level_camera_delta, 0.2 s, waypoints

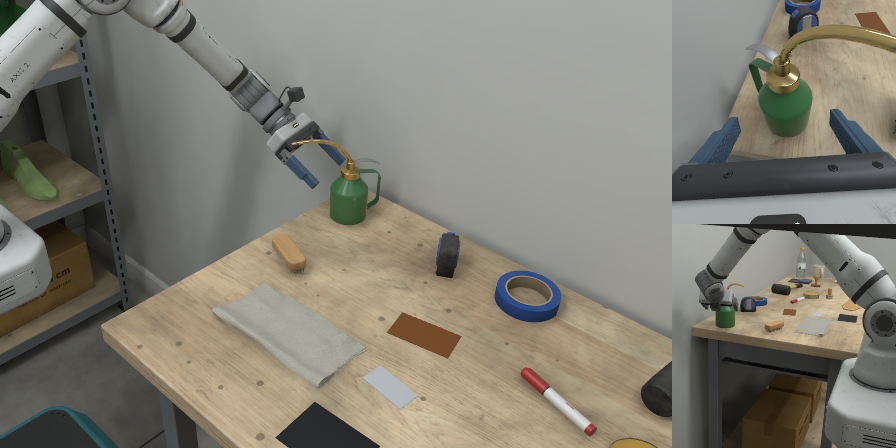R 7 690 1201, 72 57 -39, -48 -1 -88, 102. Camera 781, 2 57 82, 100 -4 0

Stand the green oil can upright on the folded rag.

R523519487500500500500
